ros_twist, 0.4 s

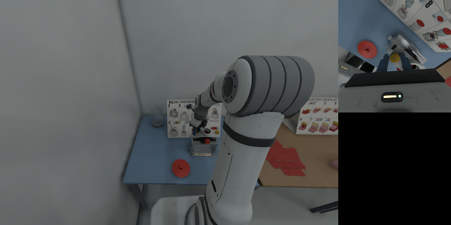R 473 -47 190, 1 0 -100, 65 -76 0, 35. Base. Camera 9 146 728, 78 -4 -63, -5 -100 0

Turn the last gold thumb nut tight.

twist: {linear: {x: 0.000, y: 0.000, z: 0.002}, angular: {x: 0.00, y: 0.00, z: 2.10}}
gripper: {position: 0.035}
cmd_vel: {linear: {x: 0.000, y: 0.000}, angular: {z: 0.000}}
